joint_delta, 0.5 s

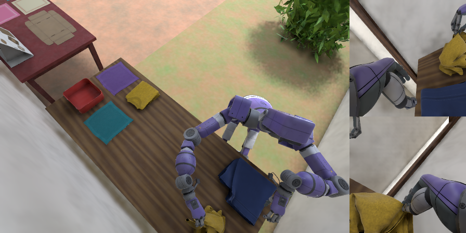R joints 104 42 -48 66 114 -41 -55, 749 -187 138, 52 44 -74, 46 58 67, 0, tips 15 38 125, 21 49 125, 5 51 126, -12 47 122. L joints 131 46 -75 124 49 -89 73, 569 115 166, 31 0 -95, -95 0 -31, 47, tips 15 -16 124, 21 -78 125, 4 -78 125, -12 -78 122. Torso joints 254. Base. Camera 750 -400 1196, -43 -12 -89, -38 92 6

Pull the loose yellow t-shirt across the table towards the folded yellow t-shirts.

R581589441634390540754500t505537481i497478489m500489494r500501500 L500500500500500500500499t500501500r500500500
